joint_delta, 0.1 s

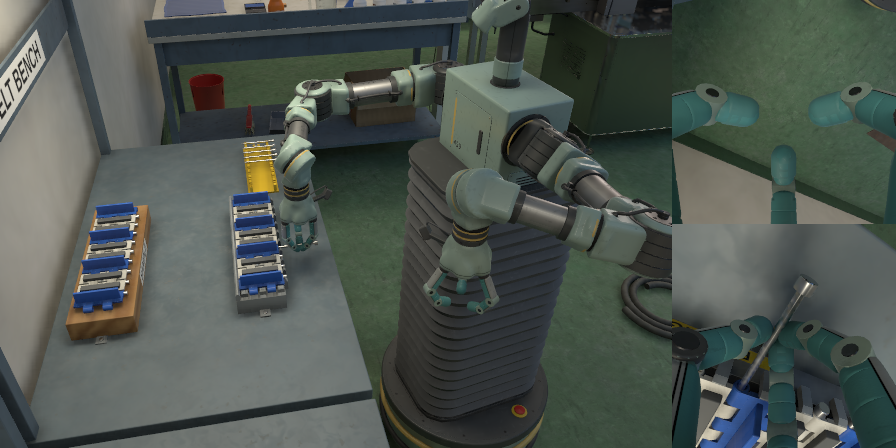R joints 88 14 -94 83 -123 103 137, 533 -27 51, -1 0 -100, 19 98 0, 4, tips 0 -18 146, 5 1 147, -7 1 147. L joints 123 79 -108 119 -121 124 -129, 361 419 192, 0 0 -100, -58 -81 -1, 36, tips 0 26 132, 23 -13 132, -22 -13 132. Torso joints 364. Base. Camera 847 1094 942, -28 -77 -58, -94 35 -1

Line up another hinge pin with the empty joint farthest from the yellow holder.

R503490497451508496462496t500502499i493498496m508497496 L500500500500500500500499t500501500i500500500m500500500 B500500500
